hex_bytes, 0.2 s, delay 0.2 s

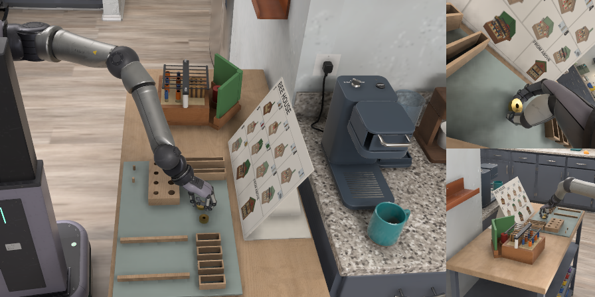R 1 1055 979, 0 100 0, 98 0 -19, 23, tips 13 21 105, 20 56 106, 5 56 106, -8 34 55. Base. Camera 1897, 4 65 76, 100 -6 0

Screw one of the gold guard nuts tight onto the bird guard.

8018037B9800800800EC380C86A7E57F57D67FA8007D27EF8008007E5800800800
